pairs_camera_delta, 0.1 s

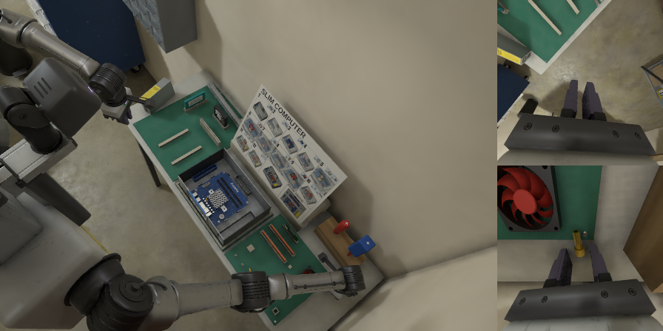R 302 424 1199, -8 44 90, 67 -64 37, 32. L -395 -152 1079, -7 44 89, -28 85 -44, 12. Base. Camera 1254, 8 -44 -90

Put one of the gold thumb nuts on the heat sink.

R: position x=-1 y=+4 z=+8 rotation rx=+0.0 ry=+0.1 rz=-0.1 grip=-8 | L: position x=+0 y=+0 z=+0 rotation rx=+0.0 ry=-0.1 rz=-0.1
